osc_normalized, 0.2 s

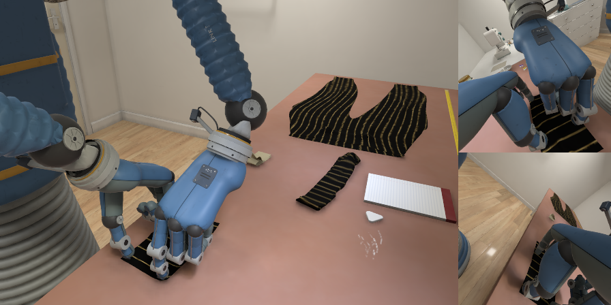R 524 19 25, 14 0 -99, 4 100 0, 62, tips 27 15 197, 26 137 199, 11 70 119, -18 65 107. L 624 14 24, -14 1 -99, 5 100 1, 72, tips 26 -8 197, 27 -140 199, 11 -70 120, -19 -65 107. Camera 952 -404 521, -41 78 -46, 88 47 0

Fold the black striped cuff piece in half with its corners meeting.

[0.000, -0.001, 0.000, 0.000, 0.000, 0.000, 0.49, -0.001, 0.115, -0.007, 0.005, -0.090, 0.000, -0.001, -0.004, -0.029, 0.000, -0.001, -0.028, -0.003, -0.015, 0.001, 0.000, 0.000, 0.000, 0.31, 0.004, -0.092, 0.005, 0.001, 0.093, 0.005, 0.000, 0.003, -0.032, 0.000, 0.000, -0.029]
